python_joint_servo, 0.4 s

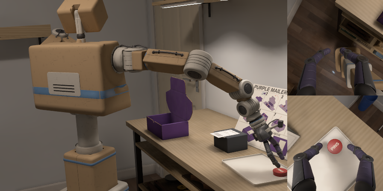R joints 89 96 -130 65 -38 -10 -119, 143 -839 901, 3 -50 -87, -100 -7 0, 68, tips 0 -43 146, 0 42 147. L joints 112 29 -116 142 -73 -19 -71, 330 225 1015, 35 0 -94, -1 -100 0, 24, tips 0 21 146, 0 -20 147. Torso joints 585. Base. Camera -1285 -1198 1458, 81 55 -19, 55 -83 -6
right.servo_j([1.557, 1.675, -2.264, 1.129, -0.655, -0.177, -2.072])
right.gripper.move(0.068)
right.move_thumb(0.000, -0.043, 0.146)
right.move_index(0.000, 0.042, 0.147)
left.servo_j([1.960, 0.509, -2.025, 2.482, -1.270, -0.330, -1.233])
left.gripper.move(0.024)
left.move_thumb(0.000, 0.021, 0.146)
left.move_index(0.000, -0.020, 0.147)
torso.move(0.585)
base.move(0.000, 0.000, 0.000)

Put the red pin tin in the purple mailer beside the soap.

right.servo_j([1.408, 1.529, -2.451, 1.058, -0.432, -0.073, -1.843])
right.move_thumb(0.000, -0.042, 0.146)
right.move_index(0.000, 0.042, 0.146)
left.servo_j([1.960, 0.509, -2.026, 2.483, -1.271, -0.331, -1.232])
left.move_thumb(0.000, 0.020, 0.146)
